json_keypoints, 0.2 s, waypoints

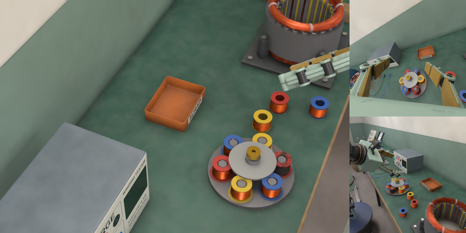R 510 400 254, -32 81 -49, 84 1 -54, 130. Camera -368 262 1066, 61 29 -74, 42 -91 -1
{"arm": {"points": [548.2, 302.5, 312.7, 447.0, 399.5, 294.9, 572.7, 400.7, 213.9]}}

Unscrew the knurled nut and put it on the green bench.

{"arm": {"points": [540.7, 330.2, 326.9, 432.7, 412.7, 288.8, 556.0, 401.6, 206.1]}}
